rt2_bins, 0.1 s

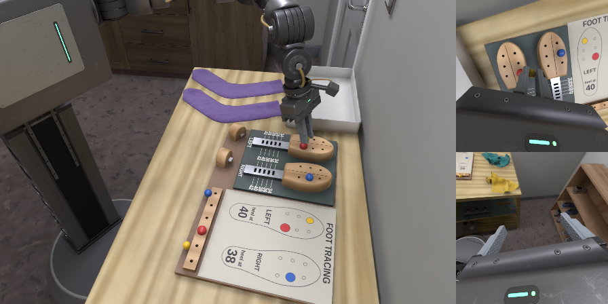R 214 -590 1176, 80 13 -58, 39 -85 34, 110. L 619 408 939, 32 1 -95, 2 -100 0, 15. Base. Camera 929 -227 1558, -49 52 -70, 75 66 -3

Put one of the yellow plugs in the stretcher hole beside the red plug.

0 128 128 128 128 128 128 0 131 142 124 128 128 133 254 128 128 128
